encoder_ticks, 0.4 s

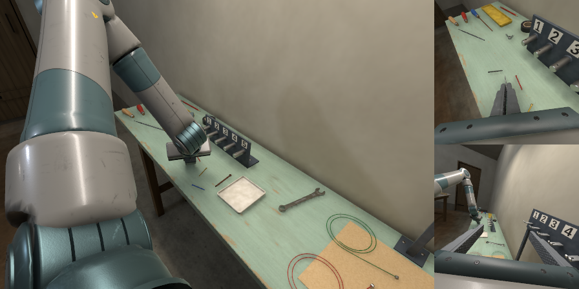R joints 41 39 -5 136 96 -64 172, 487 -109 340, 31 95 -11, 95 -29 12, 128. L joints -26 123 -20 133 -141 60 144, 411 627 15, 27 56 -78, 90 -43 0, 4. Torso joints 619. Camera 107 69 538, 50 64 -59, 79 -62 0
2519,2496,1991,3594,3140,1319,4007,128,1748,3453,1817,3562,440,2726,3690,4,619

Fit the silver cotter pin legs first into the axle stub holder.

2521,2496,1991,3595,3140,1319,4008,128,1796,3509,1807,3559,508,2684,3658,0,618
